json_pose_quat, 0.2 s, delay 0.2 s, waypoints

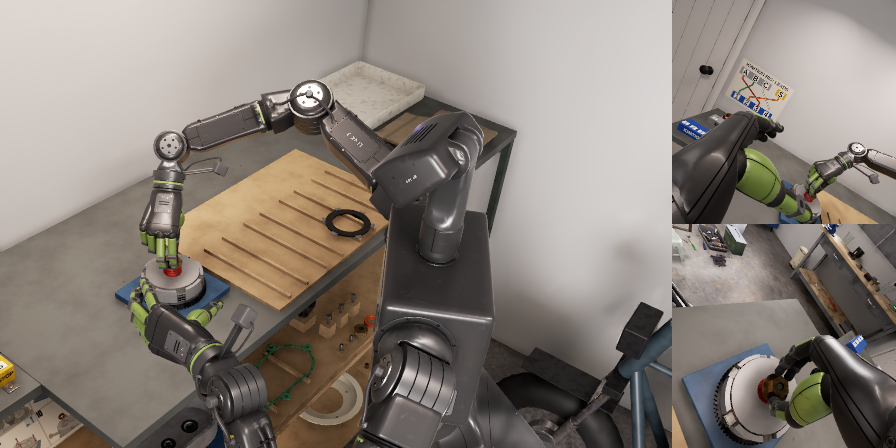R 525 -223 107, -1 0 -100, -5 100 0, 28, tips 15 25 124, 24 67 125, 6 69 125, -10 41 66, -21 39 60. L 408 108 304, 16 -96 -24, -97 -10 -24, 96, tips 15 12 123, 21 -106 124, 4 -106 125, -13 -107 122, -28 -104 102. Base. Camera 135 987 1107, 4 -81 -58, -99 -11 9
{"right": {"position": [0.525, -0.223, 0.107], "rotation": [0.003, 0.027, -1.000, 0.000], "gripper": 0.028, "thumb": [0.015, 0.025, 0.124], "index": [0.024, 0.067, 0.125], "middle": [0.006, 0.069, 0.125], "ring": [-0.010, 0.041, 0.066], "little": [-0.021, 0.039, 0.060]}, "left": {"position": [0.408, 0.108, 0.304], "rotation": [0.339, 0.533, -0.578, 0.516], "gripper": 0.096, "thumb": [0.015, 0.012, 0.123], "index": [0.021, -0.106, 0.124], "middle": [0.004, -0.106, 0.125], "ring": [-0.013, -0.107, 0.122], "little": [-0.028, -0.104, 0.102]}, "base": [0.000, 0.000, 0.000]}

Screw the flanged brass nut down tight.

{"right": {"position": [0.526, -0.223, 0.106], "rotation": [0.005, -0.032, -0.999, 0.000], "gripper": 0.021, "thumb": [0.015, 0.028, 0.124], "middle": [0.006, 0.062, 0.125]}, "left": {"position": [0.407, 0.108, 0.304]}}
